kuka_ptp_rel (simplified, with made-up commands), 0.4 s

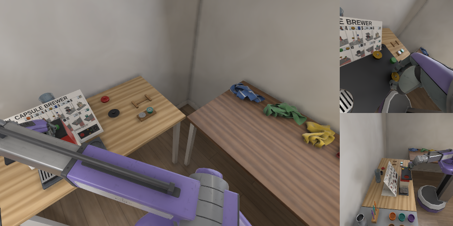R joints -41 97 213 -36 -107 101, 625 358 304, 0 1 -100, 38 -92 -1, 20, tips 15 31 122, 24 65 123, 6 66 123, -8 28 65, -17 31 56. Torso joints 717. Base. Camera 22 130 894, 55 -36 -75, -55 -84 0

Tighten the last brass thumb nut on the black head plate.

PTP_REL {A1 -0.08, A2 0.40, A3 -36.6, A4 -0.75, A5 10.81, A6 -15.55}
GRIP(23.1)
SET_thumb({thumb_x -1.8, thumb_y -6.4, thumb_z 1.3})
SET_index({index_x 0.7, index_y 5.5, index_z 0.6})
SET_middle({middle_x 0.0, middle_y 5.8, middle_z 1.4})
SET_ring({ring_x 0.2, ring_y -0.1, ring_z 1.7})
SET_little({little_x -0.1, little_y 0.0, little_z -1.1})
